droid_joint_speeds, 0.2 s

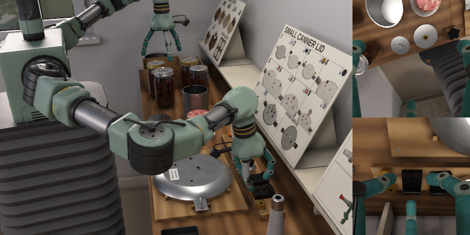R joints 70 58 -69 91 -140 103 128, 551 -406 69, 19 -3 -98, 63 77 9, 52, tips 0 -35 147, 29 17 146, -29 17 147. L joints 114 36 -91 102 -110 122 -64, 460 160 299, 0 0 -100, 0 -100 0, 142, tips 0 82 147, 71 -41 147, -71 -41 147. Torso joints 404. Base. Camera 129 -1177 673, 24 87 -43, 96 -29 -5

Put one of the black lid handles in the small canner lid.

[-0.07, -0.16, 0.00, -0.33, 0.00, -0.16, -0.10, 0.63, 0.000, 0.000, 0.000, 0.000, 0.000, 0.000, 0.000, 0.000, 0.000, 0.00, 0.00, 0.00, -0.01, 0.00, 0.00, 0.00, 0.00, 0.000, 0.000, 0.000, 0.000, 0.000, 0.000, 0.000, 0.000, 0.000, 0.000, 0.000, 0.000, 0.00]
